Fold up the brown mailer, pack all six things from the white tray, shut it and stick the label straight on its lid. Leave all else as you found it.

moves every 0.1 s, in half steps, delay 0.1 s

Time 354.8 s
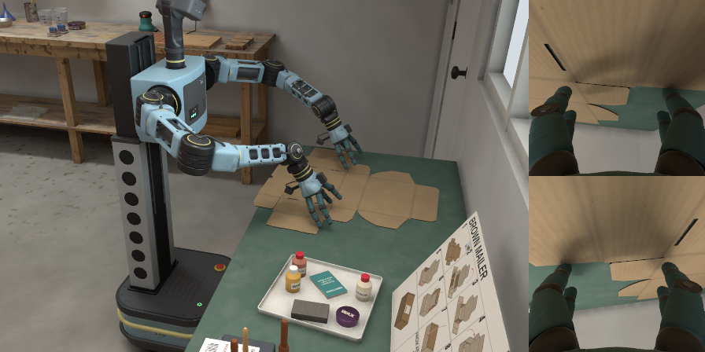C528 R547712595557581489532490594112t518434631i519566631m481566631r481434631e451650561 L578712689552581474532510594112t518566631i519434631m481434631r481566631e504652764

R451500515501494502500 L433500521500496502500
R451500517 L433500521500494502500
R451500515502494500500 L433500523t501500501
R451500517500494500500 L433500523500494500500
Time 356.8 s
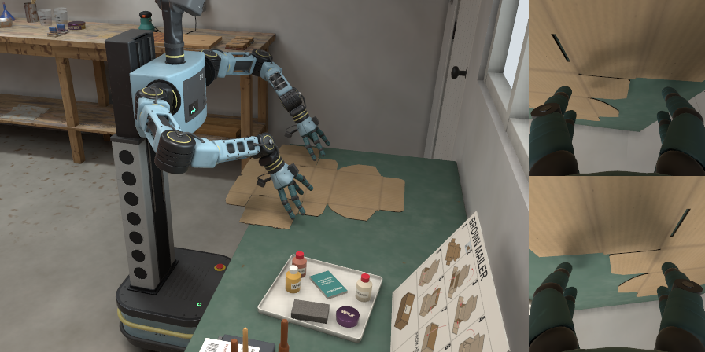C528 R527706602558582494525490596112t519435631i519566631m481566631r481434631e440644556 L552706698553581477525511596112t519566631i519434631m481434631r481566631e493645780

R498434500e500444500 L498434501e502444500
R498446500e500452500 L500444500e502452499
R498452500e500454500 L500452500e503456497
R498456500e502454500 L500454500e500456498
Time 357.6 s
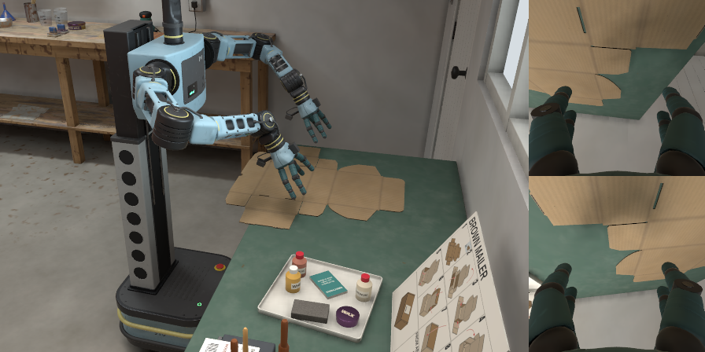C528 R527689602558582494525490596112t518434631i519566631m481566631r481434631e440627555 L552689698553581477525511596112t519566631i519434631m481434631r481566631e493629780

R498452501e502454500 L498454500e503454497
R498458500e502456500 L498458501e501458496
R498464500e503456503 L498464500e503456497
L498476501
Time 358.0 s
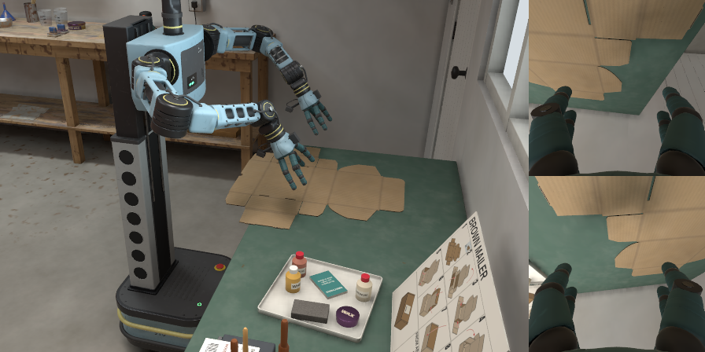C528 R527682602557582494525490596112t518434631i519566631m481566631r481434631e440620555 L552682698553581477525511596112t519566631i519434631m481434631r481566631e493622780

hold
hold
L498496500
hold
hold
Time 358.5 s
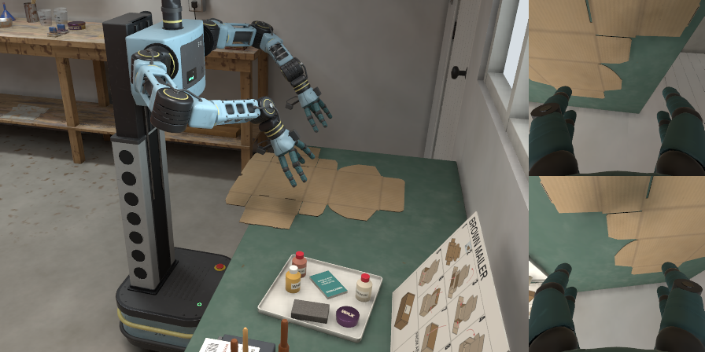C528 R527681602557582494525490596112t518434631i519566631m481566631r481434631e440618556 L552681698553581477525511596112t519566631i519434631m481434631r481566631e493620780

R481510526500500502500t500512500i500488500m500488500r500512500 L505502505480472514500t500488500i500512500m500512500r500488500
R465522553 L511508513459444527500t500491503i500513504m500513504r500487504
R451534577497500503500t500511500i500489500m500489500r500511500 L518512521441422540500t500496500i500503500m500503500r500497500
R447538586497500505500t500509499i500491499m500491499r500509499 L521514523434414544500t500496500i500502499m500502499r500498499
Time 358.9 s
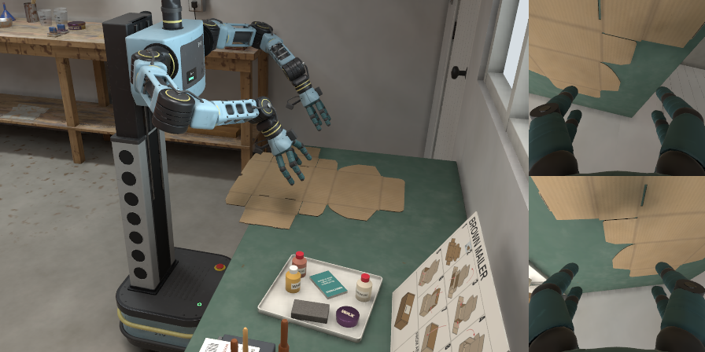C528 R524684608557582493525490596093t518445632i519555632m481555632r481445632e442620557 L554682700549583475501528596099t519558632i519443633m481443633r481556633e492621780

R445538588495500505500t500507501i500488502m500488502r500512502 L521512525432412546500t500499499i500499498m500499498r500501498
R442540589497500505500t500502500i500497500m500497500r500503500 L521514523432412546500t500497500i500501499m500501499r500499499
R443540587497500505500t500508500i500487500m500487500r500513500 L519514523431412548500i500502500m500502500r500498500
R443540587t500521498i500470496m500470496r500530496 L519514523431410548500t500486501i500522502m500522502r500478502
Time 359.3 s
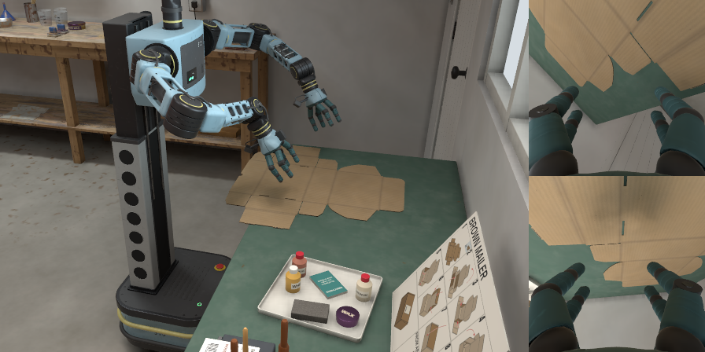C528 R515690622554584491525494596079t518451632i519547632m481547632r481453632e449625562 L557684703542584465449553567097t519556632i519443631m481443631r481557632e489622783

R443540587497500505500t500505500i500493500m500493500r500507500 L520514521432410546500t500499500i500503500m500502500r500498500e485506511
R443540587t500493499i500510499m500510499r500490499 L522514520432410546500t500490501i500516501m500516501r500484501e488502509
R443540587497500505500t500487500 L525514518435414550500t500506499i500492498m500492498r500508498e493508503
R445540588497500505500 L527516515435418559500e501512496
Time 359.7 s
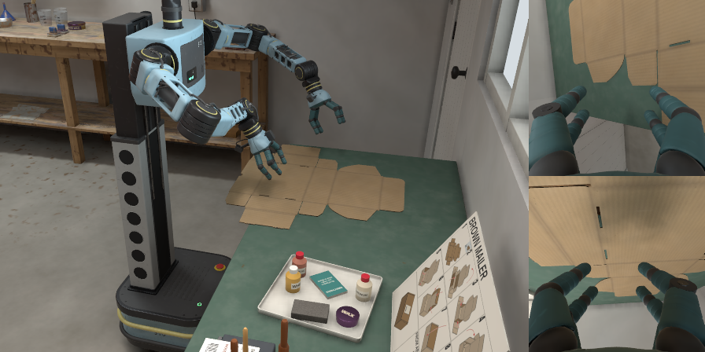C528 R506697636552585490526496597073t518454631i519543632m481543632r481457632e457632570 L561687706540580455414550512077t519548633i519455633m481455633r481545633e487623784

R443540587497500505500 L533516510437424567500
R443540587497500505500 L536516506438426572500
R445542586 L539516501437430576500
R446544580497500503500e526546580 L539516499437430576500
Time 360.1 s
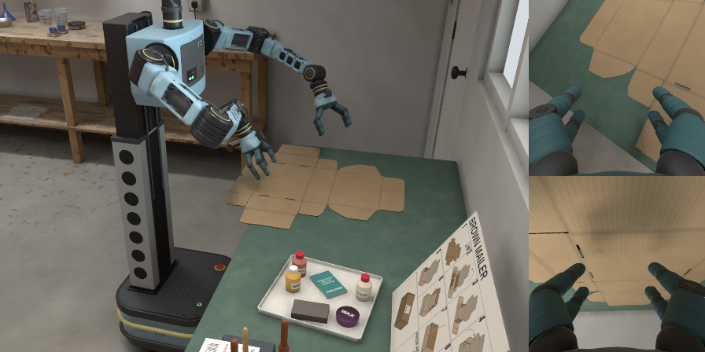C528 R498703649550586488526499597080t518452631i519548631m481548631r481452631e463640582 L566690707531576443408510463092t519554631i519446631m481446631r481554631e489626782

R457544562 L540516497437432578500
R472540543 L540518497437432578500
R482536523500498502500 L540518497437432578500
R491534510 L540518497437432576500
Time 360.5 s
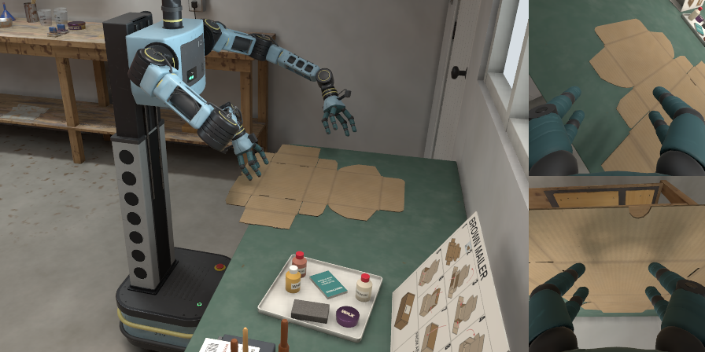C528 R493710658549586487526500597080t518452631i519548631m481548631r481452631e465646591 L573692707524565428434456439092t519554631i519446631m481446631r481554631e492633775

R495534503 L540518497437430576500
R496534499 L538518497437430576500
R496534499 L538518497437430578500e503554453
R496532499 L537518492440434574500e500556449
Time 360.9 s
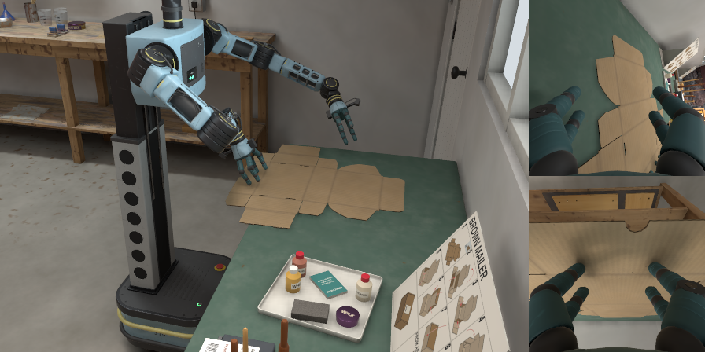C528 R492715658549586487526500597080t518452631i519548631m481548631r481451631e464648592 L579695706529549418485418445092t519554631i519446631m481446631r481554631e494640769

R496526499 L536520469457452554500e506552438
L532522442
R499506498 L525520418
L520518404497496503500
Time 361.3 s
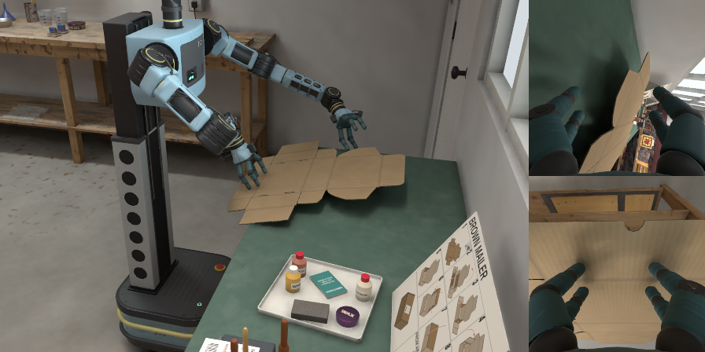C528 R492719658548587487525500597081t518452631i519549631m481548631r481451631e464649592 L585698699535541416516409463092t519554631i519446631m481446631r481554631e496647758

L509512399498498500500
L499506399497498497500
Ri500499501 L489502399
L483498404497500497500
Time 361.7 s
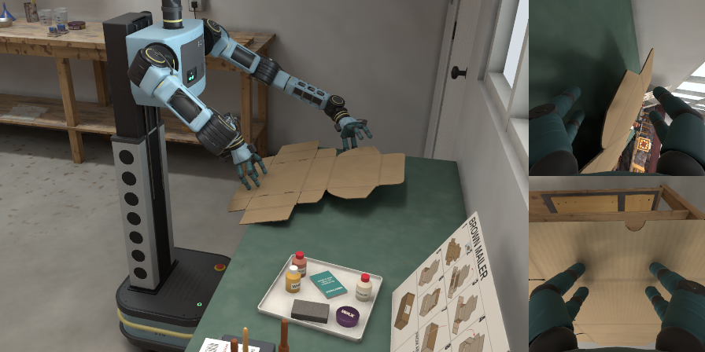C528 R492719658548587487525500597081t518452631i519549631m481548631r481451631e464649592 L586700684536539415516408464092t519554631i519446631m481446631r481554631e498649749

L484498428497500497500
hold
hold
Ri500498500
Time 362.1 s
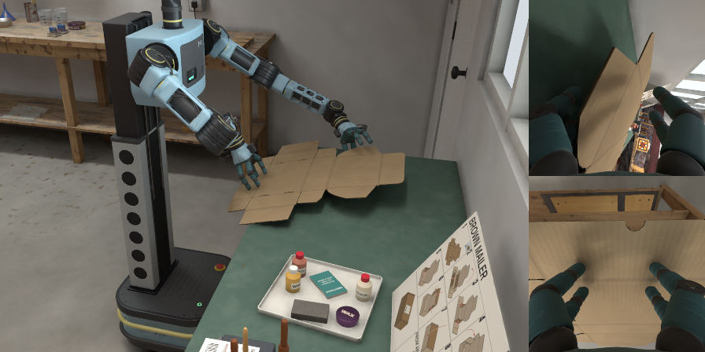C528 R492719658548587487525500597082t518452631i519550631m481548631r481451631e464649592 L585700675536537415515407466092t519554631i519446631m481446631r481554631e498651746

hold
hold
Ri500498500
L499498498
L499498496
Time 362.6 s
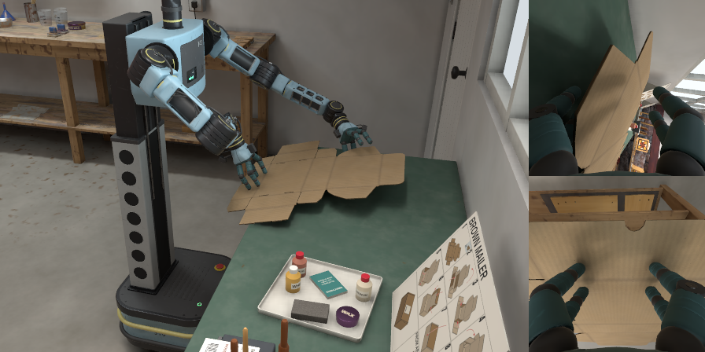C528 R492719658548587487525500597081t518452631i519549631m481548631r481451631e464649592 L585700675536537415515407466092t519554631i519446631m481446631r481554631e498651746

hold
Ri500497500
hold
hold
R507454497499502496500t500487500i500510501m500512500r500488500 L498494501496502499500t500490500i500510500m500510500r500490500
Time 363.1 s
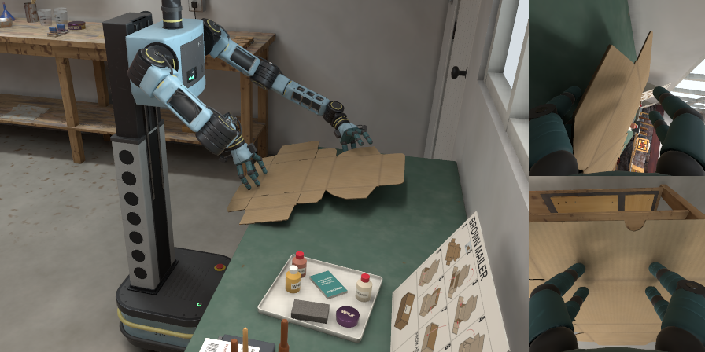C528 R492719658548587487525500597081t518452631i519549631m481548631r481451631e464649592 L585700674536537415515407466092t519554631i519446631m481446631r481554631e498650745

R521416497496502489500t500481499i500519500m500518500r500482500 L497488505491502496500t500494500i500510501m500510501r500490501
R558412497495500478500t500484500i500519500m500516500r500484500e527460500 L494484509487502495500t500495500i500510501m500511501r500490501
R596440496491500467500i500511499e530464513 L493482511483502492500t500494500i500512500m500512500r500488500
R618476495489500460500i500503500e527476525 L493480511483502492500t500492500i500512500m500512500r500488500
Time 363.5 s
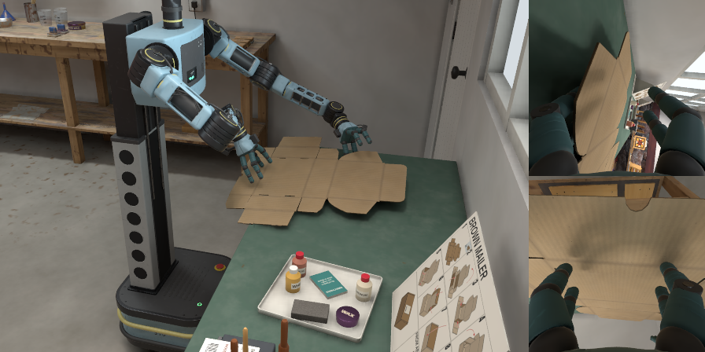C528 R500707658556582485526500597112t518433631i519567631m481565631r481435631e467644592 L585698675536531412512405471074t519547632i519457632m481456632r481543632e497651745

R618500495490500463500t500501500i500499500e520490529 L495480511483502492500t500490500i500512499m500513499r500488499
R588520494492500471500e510502527 L495480511483502494500t500501499i500495499m500495499r500505499
R552534498 L493480511483502492500m500491499
R521542499 L492480508483502492500m500488500
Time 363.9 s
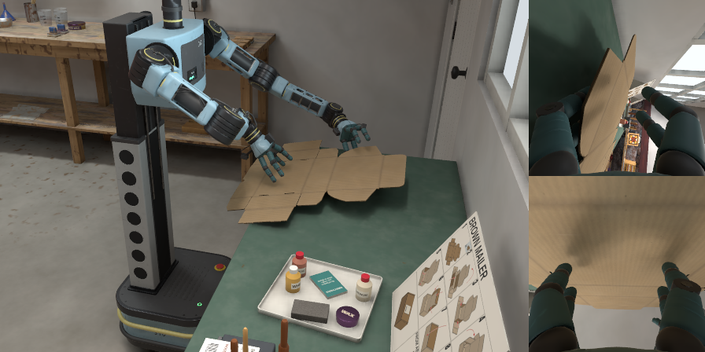C528 R516709657568570481526501596112t518434631i519566631m481566631r481434631e469644596 L584696677536522409508402480066t519542631i519461631m481460631r481539631e496653745

R504544499 L490480508484504488500t500497500i500499500m500497500r500500499
R500534498 L485480505492510471500i500503500m500501500r500497500
L478478499503516451500i500503500m500505499
Rt501500500 L472476496511520435500m500507500
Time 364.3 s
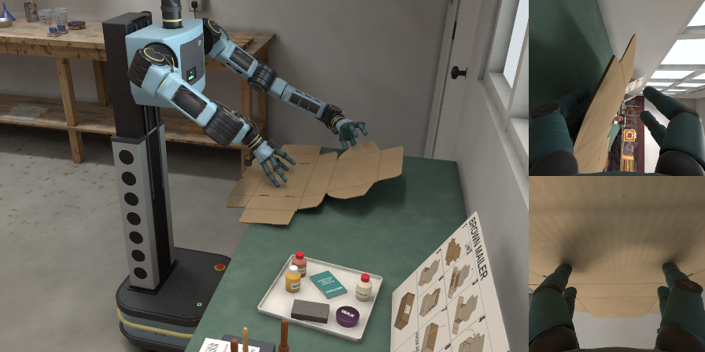C528 R517713657570569481527499596112t517434631i519566631m481566631r481434631e468646597 L582693678535512407495401485064t519540631i519460631m481453631r481540631e495654744

L468476495513522425500m500508500
Rt502500500 L466476496514522421500m500509500
L464472498514522421500t500495500i500505500m500503501r500496500
Rt503500501 L450464505512524423500t500492499i500513499m500514500r500487499
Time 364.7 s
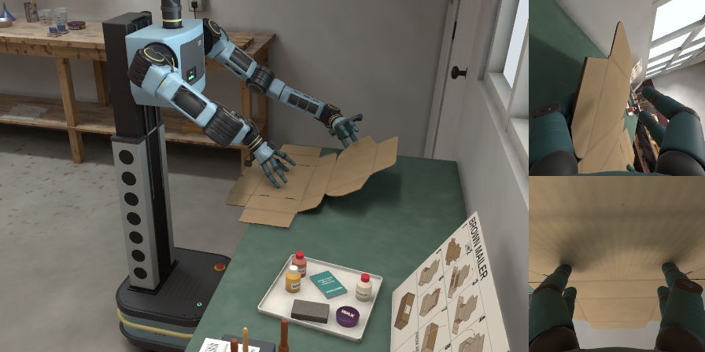C528 R517713657570569482526499596112t517434631i519566631m481566631r481434631e468646597 L577689678527507404453414480063t519539631i519460631m481456630r481539631e493656746

L433454513508526422500t500483497i500527495m500528497r500473495
L417448520508528424500t500476494i500540488m500540490r500462488
Rt503501500 L410450524508530424500t500478493i500538486m500537488r500466486
R497512497 L410458526511532425500t500506503i500491503m500495502r500512504
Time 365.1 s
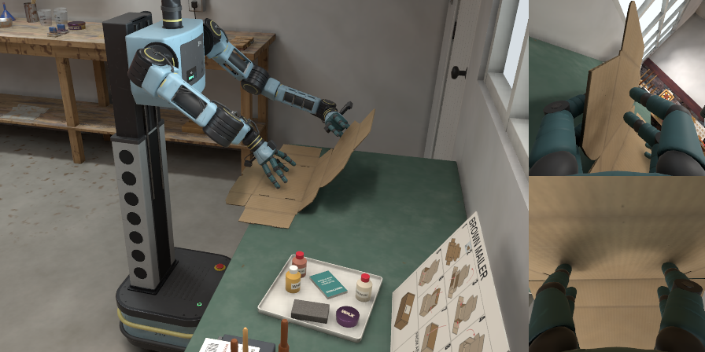C528 R517713657570569481526500596112t518434632i519566631m481566631r481434631e468646598 L566682680516503401420442485007t519515626i519492624m481487626r481505623e487658756

L411466529513534425500t500514505i500476508m500481506r500524508
L413476531515536426500t500516506i500469509m500476506r500529509
L411482530517538426500t500506501i500477503m500484502r500514502
Rt503501500 L408490532515540427500i500486501m500491500r500504500
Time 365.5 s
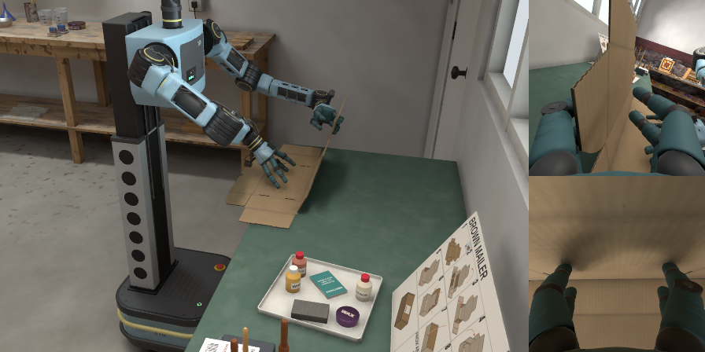C528 R517713657570569481526500597112t518434631i519566631m481566631r481434631e468646598 L552677685500508400402480498048t519529631i519465632m481465632r481530631e481658765

L406498533514542429500i500494500m500497500r500499500
L404508535512542429500i500499500m500501500
L400516534512540429500i500504500m500505500e463482553
Rt504501500 L400530534511536427500i500507500m500507500e454482555
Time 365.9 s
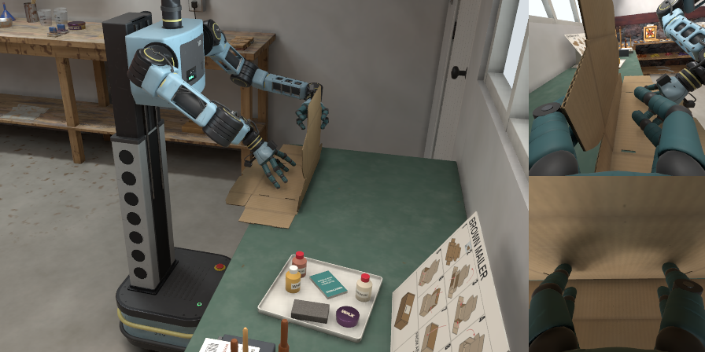C528 R517713657570569481526500597112t518434631i519566631m481566631r481434631e468646598 L537678691485520403404519519055t519529631i519458632m481461632r481529631e475656773

L400540534509534426500i500510500m500509499
L402552535509532426500i500510499m500509499
L408556532508530430500i500510499m500509499
Rt503501501 L433542521506522450500i500509499m500507499
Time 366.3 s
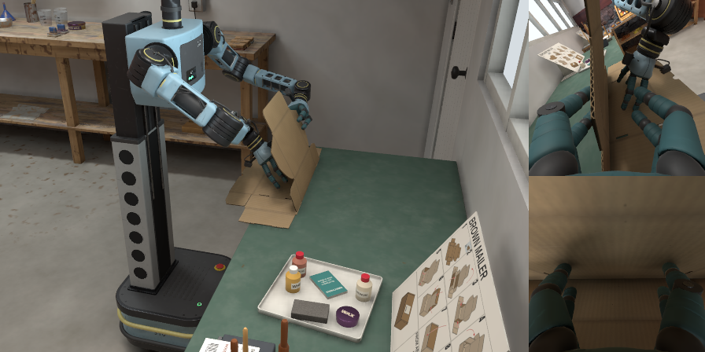C528 R517713657570569482526500597112t519434631i519566631m481566631r481434631e468646597 L521686696480532408423553535046t519529631i519467632m481469631r481529631e466653782

L462524512502514472500i500507499m500506499
Li500505499
L494504501
Li500506499
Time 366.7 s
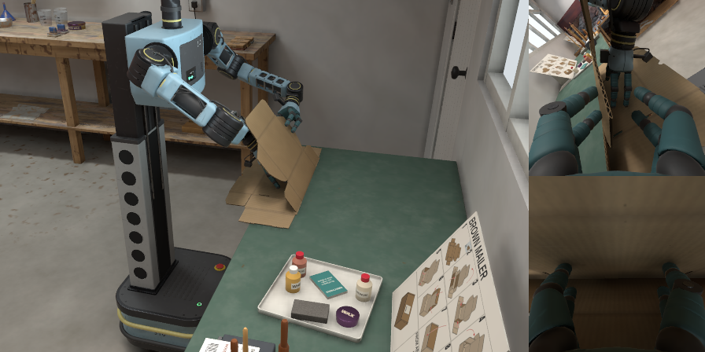C528 R517713657570569481526500597112t519434631i519567631m481566631r481434631e469646598 L517689698479536409432562540045t519529631i519469631m481472631r481529631e463652783

Li500507499
Li500508499
Ri500499501
L505494495501498506500
L537472484497488532500i500509498
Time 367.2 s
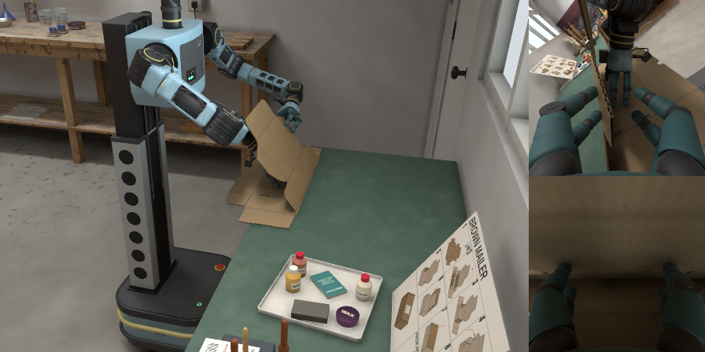C528 R517713657570569481526500597112t519434631i519566631m481566631r481434631e469646598 L517689698478536409432561540044t519529631i519469631m481472631r481529631e463652783

L577448471494476562500m500502500
Ri500499500 L610436458490464586500m500499500
L631440450487456598500t500501500i500501499m500496500r500501499
L636456446484452603500i500499500r500501500
